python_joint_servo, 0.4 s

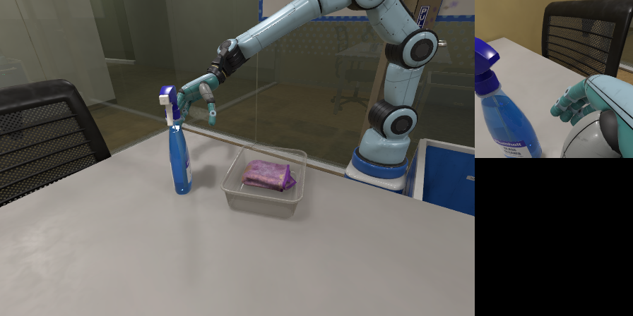R joints -35 3 36 81 66 37 -34, 738 540 160, -40 52 -75, 80 59 -1, 86, tips 18 4 148, 25 107 149, 5 109 149, -15 109 145, -33 110 128. Camera 225 1054 443, 49 -71 -50, -83 -56 -2
arm.servo_j([-0.603, 0.044, 0.629, 1.412, 1.145, 0.642, -0.597])
arm.gripper.move(0.086)
arm.move_thumb(0.018, 0.004, 0.148)
arm.move_index(0.025, 0.107, 0.149)
arm.move_middle(0.005, 0.109, 0.149)
arm.move_ring(-0.015, 0.109, 0.145)
arm.move_little(-0.033, 0.110, 0.128)

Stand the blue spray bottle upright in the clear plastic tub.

arm.servo_j([-0.516, 0.217, 0.659, 1.228, 1.356, 0.885, -0.723])
arm.gripper.move(0.087)
arm.move_thumb(0.017, 0.003, 0.148)
arm.move_index(0.025, 0.109, 0.149)
arm.move_little(-0.033, 0.111, 0.128)
